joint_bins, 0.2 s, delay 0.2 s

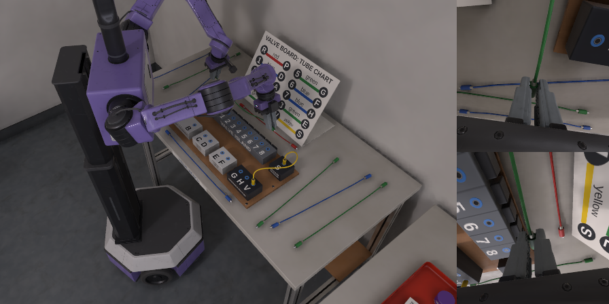R joints 110 3 53 75 80 86 -80, 569 -52 916, 15 -27 -95, 88 47 1, 11. L joints 139 42 25 125 83 80 -27, 378 283 915, -14 27 -95, -87 -48 -1, 11. Torso joints 753. Base. Camera 296 -1138 2045, 6 65 -76, 99 -11 -2

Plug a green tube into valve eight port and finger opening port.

129 154 138 145 141 124 128 0 125 136 144 129 135 113 142 1 128 128 128 128
